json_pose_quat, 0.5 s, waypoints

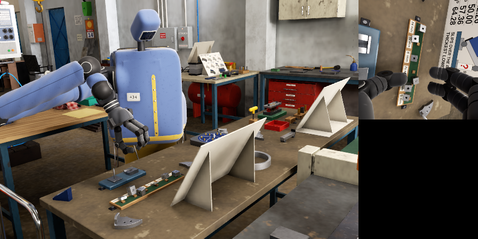R 611 -10 1016, 19 46 -87, 54 69 48, 36, tips 0 -30 159, 15 28 160, -15 28 160. Base. Camera 1875 112 1460, -97 3 -25, 4 100 -4
{"arm": {"position": [0.611, -0.010, 1.016], "rotation": [0.020, 0.300, 0.918, 0.257], "gripper": 0.036, "thumb": [0.000, -0.030, 0.159], "index": [0.015, 0.028, 0.160], "middle": [-0.015, 0.028, 0.160]}, "base": [0.000, 0.000, 0.000]}

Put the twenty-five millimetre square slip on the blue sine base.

{"arm": {"position": [0.640, -0.007, 0.993], "rotation": [0.061, 0.063, 0.981, 0.172]}}
